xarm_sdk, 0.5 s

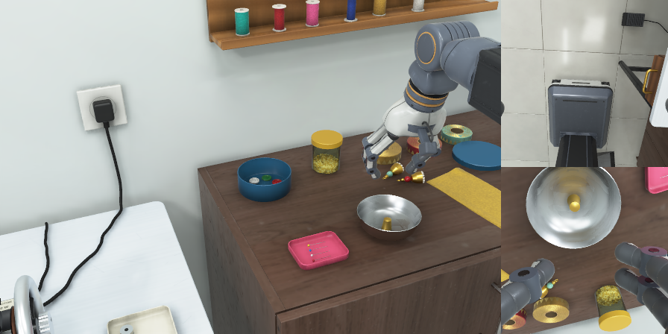R 35 -735 933, 2 -31 -95, 97 -23 10, 48, tips 0 -33 145, 12 32 146, -12 32 147. L 687 -8 1125, 0 0 -100, 0 -100 0, 126, tips 0 75 145, 12 -74 147, -12 -74 147. Camera 510 -85 1404, -27 -81 -51, -94 34 -3
right.set_servo_cartesian([35.1, -735.3, 933.3, 174.0, 17.4, 75.1])
right.set_gripper_position(322)
right.move_thumb(0.0, -33.0, 145.5)
right.move_index(11.5, 31.8, 146.4)
right.move_middle(-11.5, 32.1, 146.7)
left.set_servo_cartesian([686.8, -7.7, 1125.5, -179.9, 0.0, -0.1])
left.set_gripper_position(850)
left.move_thumb(0.0, 75.2, 145.4)
left.move_index(11.5, -74.1, 146.5)
left.move_middle(-11.5, -74.1, 146.5)

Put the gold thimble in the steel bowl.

finish()
